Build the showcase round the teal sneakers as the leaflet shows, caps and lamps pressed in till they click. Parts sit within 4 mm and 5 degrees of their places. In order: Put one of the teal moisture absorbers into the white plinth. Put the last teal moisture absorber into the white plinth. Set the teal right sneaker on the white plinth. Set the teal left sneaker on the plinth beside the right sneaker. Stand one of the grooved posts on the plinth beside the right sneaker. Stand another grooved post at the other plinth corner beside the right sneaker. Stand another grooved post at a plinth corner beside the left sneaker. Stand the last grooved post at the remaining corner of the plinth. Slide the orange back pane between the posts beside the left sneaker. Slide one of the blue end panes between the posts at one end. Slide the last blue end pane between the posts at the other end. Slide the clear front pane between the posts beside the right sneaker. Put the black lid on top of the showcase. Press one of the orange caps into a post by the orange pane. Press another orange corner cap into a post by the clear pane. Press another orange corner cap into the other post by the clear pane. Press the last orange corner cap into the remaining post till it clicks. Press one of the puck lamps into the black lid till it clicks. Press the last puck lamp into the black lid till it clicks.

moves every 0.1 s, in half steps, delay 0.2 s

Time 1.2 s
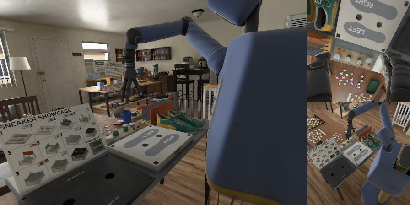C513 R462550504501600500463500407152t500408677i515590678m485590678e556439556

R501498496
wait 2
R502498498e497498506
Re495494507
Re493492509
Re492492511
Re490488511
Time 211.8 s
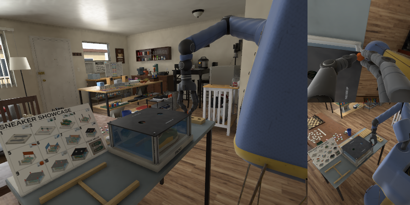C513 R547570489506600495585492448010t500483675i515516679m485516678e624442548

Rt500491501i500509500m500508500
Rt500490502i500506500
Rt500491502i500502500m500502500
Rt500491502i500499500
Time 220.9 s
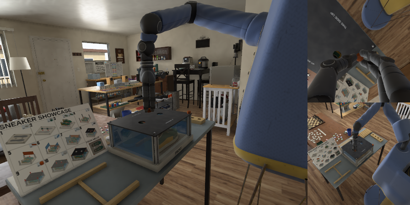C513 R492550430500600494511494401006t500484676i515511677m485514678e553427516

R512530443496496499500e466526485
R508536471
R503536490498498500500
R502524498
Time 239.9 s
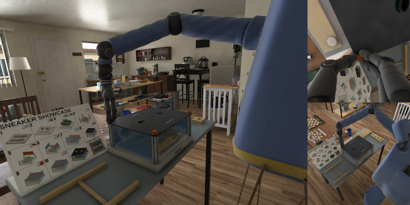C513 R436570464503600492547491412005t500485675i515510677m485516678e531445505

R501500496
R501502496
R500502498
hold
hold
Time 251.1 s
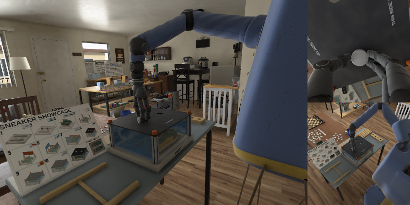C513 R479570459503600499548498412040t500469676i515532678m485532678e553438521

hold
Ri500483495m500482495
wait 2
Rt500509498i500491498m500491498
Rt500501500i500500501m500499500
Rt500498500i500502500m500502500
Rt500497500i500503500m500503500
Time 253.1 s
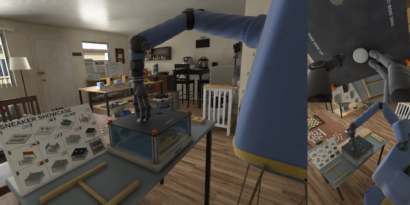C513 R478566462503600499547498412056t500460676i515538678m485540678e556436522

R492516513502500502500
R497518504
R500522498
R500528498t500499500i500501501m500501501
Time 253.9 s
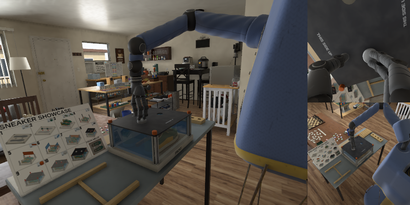C513 R475568467501600498548497412056t500460676i515538676m485538676e556438523

R500486498
R503470496i500502502m500501502
R503466494i500499500m500499500
R503476494i500498499m500499499
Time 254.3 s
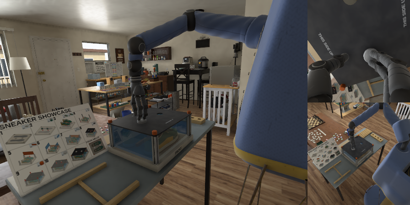C513 R474567468501600499548498412058t500460676i515541679m485540679e557436523

hold
hold
hold
hold
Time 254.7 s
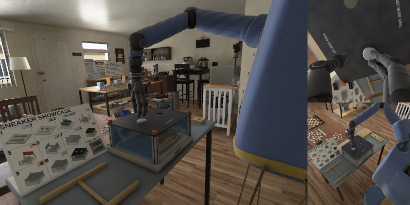C513 R474563467500600500548500412057t500460676i515539678m485539678e558434523

R495488520e510492503
R488476545
R480476574
R473486593
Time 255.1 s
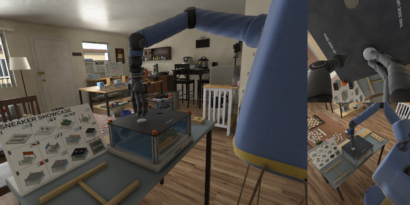C513 R474562470500600500547500412057t500460676i515539678m485539678e559432523

R470496603e516508514
R470502603500500500500e511510512
R470506601e505514509
R470508601e499520508
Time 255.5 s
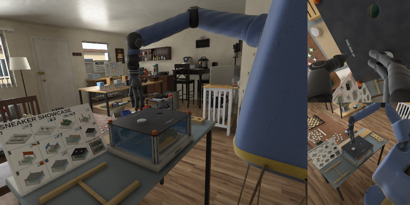C513 R468560491501600499548499412057t500460676i515539678m485539678e563433526

R472514599e491522505
R472520601e486526502
R471526597500500500500e480530499
R473530597
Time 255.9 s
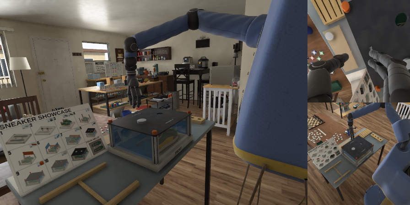C513 R461564516501600499548498412057t500460676i515539678m485539678e562437527

R473538593
R474548589
R474558583e467580504
R477568576e467588504
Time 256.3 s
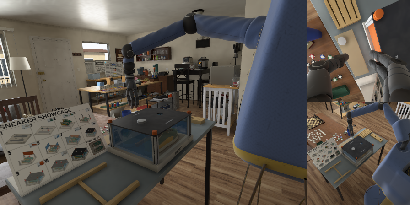C513 R456571534502600498547497412057t500460676i515539678m485539678e557445526

R483582562
R485588548e466588495
R490584527e474594498
R496572512e482572498
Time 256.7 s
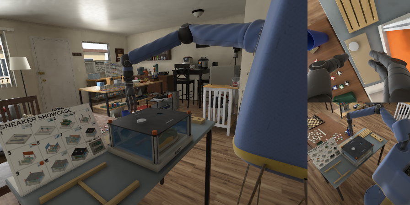C513 R451587550502600497548497412057t500460676i515539678m485539678e550462527

R500556500e486552496
R501540496
R501520496
R501508496
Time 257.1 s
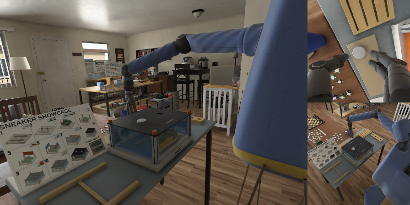C513 R450601553501600498547498412057t500460676i515539678m485539678e548473527

R500500498
hold
hold
hold
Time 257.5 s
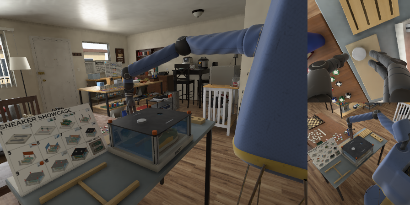C513 R450604553501600498547498412057t500460676i515539678m485539678e548474527

hold
R501514496
R501532496
R501538496
R499530496
R501516496
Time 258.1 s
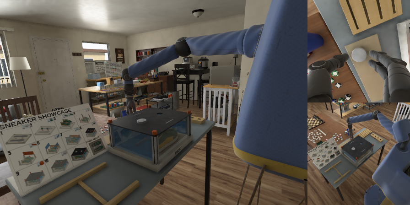C513 R450609553501600498547498412057t500460676i515539678m485539678e547478526

R501502496
hold
hold
Rt500504500i500495500m500495500
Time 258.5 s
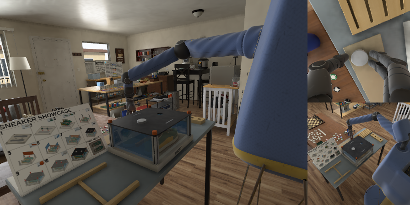C513 R450612553501600499547498412057t500460676i515539678m485539678e547479526

Rt500505500
Ri500495500m500494500
Rt500505500i500494500m500494500
Rt500505500i500494500m500494500
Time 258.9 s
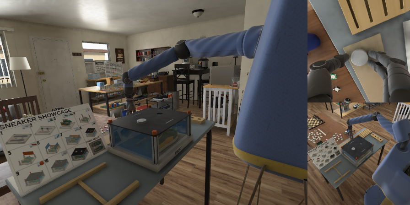C513 R450612553501600499547498412050t500463676i515535678m485536678e547479526

Rt500505500i500494500m500494500
Rt500503499i500497499m500497499
Rt500510497i500492497m500492497
Rt500517495i500487496m500487496
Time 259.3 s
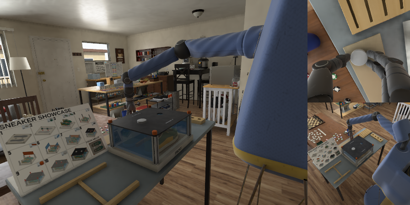C513 R450612553501600499547498412042t500466677i515531679m485531679e547479526

Rt500520494i500485496m500485496
R500492498t500520494
R501472496i500485496m500485496
R503446496
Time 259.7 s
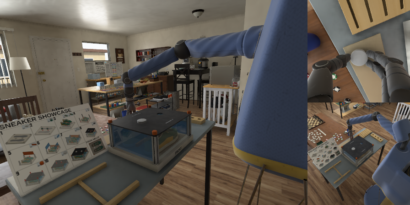C513 R450612553501600499547498412040t500468676i515530678m485530678e547479526

R507420493
R512402487
R517396478e521436507
R526396469e525434508
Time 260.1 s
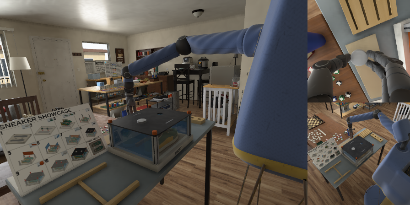C513 R451597552500600499547499412040t500468676i515530678m485530678e551469528

R536400460e537440513
R543406451e544448516
R548414444e548446515
R553422439
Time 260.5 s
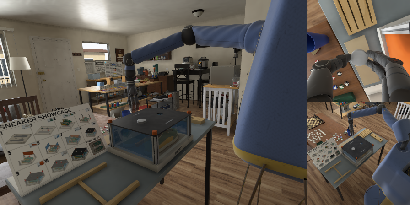C513 R458576544500600499547499412040t500468676i515530678m485530678e562454532

R558430433496500497500
R562436430
R567444426e551462511
R567450422e546442500
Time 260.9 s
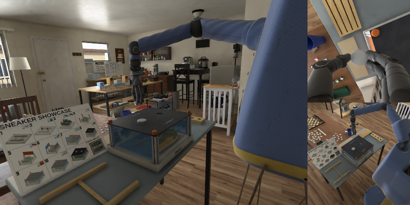C513 R470561531500600499547499412040t500468676i515530678m485530678e575444536

R569458421e545446498
R570464417e546466504
R572476417e543486510
R572484419e541492512
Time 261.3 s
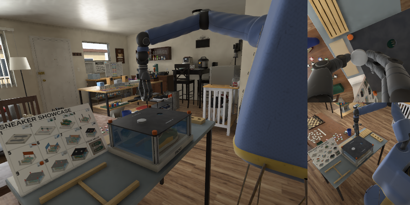C513 R484552515500600499547499412040t500468676i515530678m485530678e586433537

R574496417e535500511
R570510419e527508512
R553530437
R534544458
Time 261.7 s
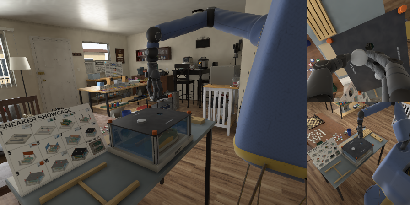C513 R501552497500600499547499412040t500468676i515530678m485530678e594431539

R517548478
R505540491
R501522496
hold
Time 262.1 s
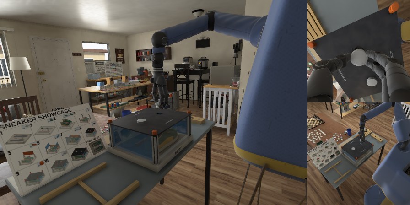C513 R504561493501600498547498412040t500468676i515530678m485530678e594437541

hold
R500498498
hold
R500498498
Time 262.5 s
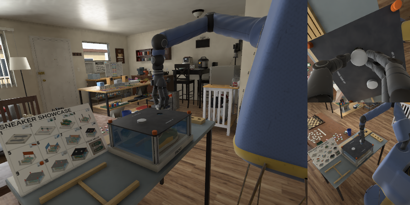C513 R504562493501600498547498412040t500468676i515530678m485530678e593438541

hold
hold
R501516496503500496500
R501536496503500494500e472516496
R499538496
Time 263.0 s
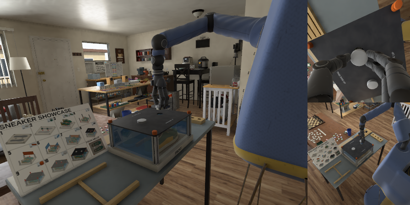C513 R504562493501600498547498412040t500468676i515530678m485530678e592438541

R500524498502500498500
R502516498
R503514496
hold
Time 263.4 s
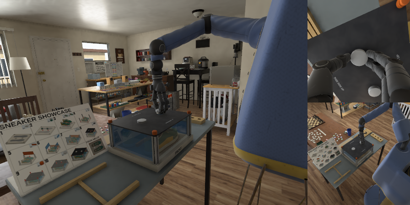C513 R504570493504600499547498412040t500468676i515530678m485530678e588441541

hold
hold
Rt500510497i500492498m500492498
Rt500499500i500499500m500499500
Rt500498500i500501500m500501500
